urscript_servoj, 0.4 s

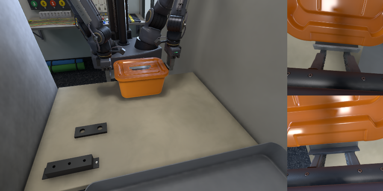R joints -6 28 3 135 -48 29 -30, 310 -164 107, 0 0 -100, 99 -12 0, 38. L joints 1 25 10 127 -40 39 -55, 349 179 138, 0 0 -100, -99 11 0, 38. Torso joints 526. Base. Camera 1025 -209 557, -73 25 -64, 32 95 1
servoj([-0.1129, 0.4907, 0.0539, 2.3491, -0.8293, 0.5127, -0.5150]) # right
rq_move(168) # right
servoj([0.0249, 0.4290, 0.1732, 2.2121, -0.6973, 0.6792, -0.9585]) # left
rq_move(167) # left
set_torso([0.526])
set_base([0.000, 0.000, 0.0000])

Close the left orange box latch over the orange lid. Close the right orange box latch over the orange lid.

servoj([-0.1035, 0.4100, 0.1222, 2.3354, -0.7267, 0.6085, -0.5822]) # right
servoj([0.0282, 0.4216, 0.1769, 2.2123, -0.6907, 0.6853, -0.9655]) # left
set_base([0.000, 0.000, 0.0007])
